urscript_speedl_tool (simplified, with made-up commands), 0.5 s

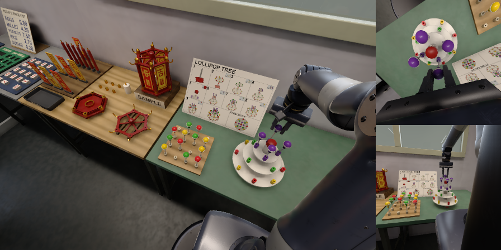R 334 516 378, 2 100 1, -82 1 57, 25. Base. Camera 757, 0 80 61, 100 0 0

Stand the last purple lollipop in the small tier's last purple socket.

speedl(in_tool([0.002, 0.001, 0.038, 0.00, 0.00, 0.00]), a=5)
rq_move(160)
set_base([0.000, 0.000, 0.000])
